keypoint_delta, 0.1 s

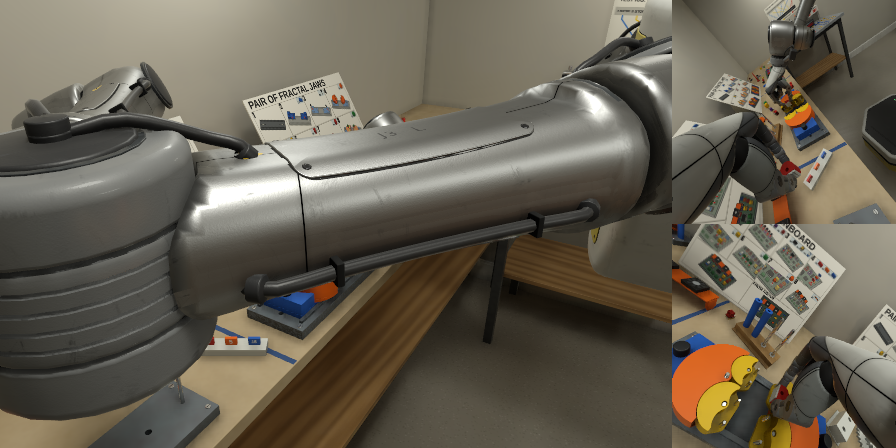R -20 452 839, -1 100 1, -85 -1 53, 10, tips 15 32 134, 16 68 136, 7 48 69, -11 46 61. L -204 350 579, 0 100 1, -44 1 -90, 8, tips 16 -33 134, 17 -65 136, 7 -48 68, -11 -46 61. Base. Camera 533, 0 45 89, 100 0 0

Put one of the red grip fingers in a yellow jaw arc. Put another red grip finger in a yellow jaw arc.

R501503500491500506508500495t499508498i501493498m500500500r500500500 L500500500504500508497500493t499492498i501508498m500500501r500501500 B500500500
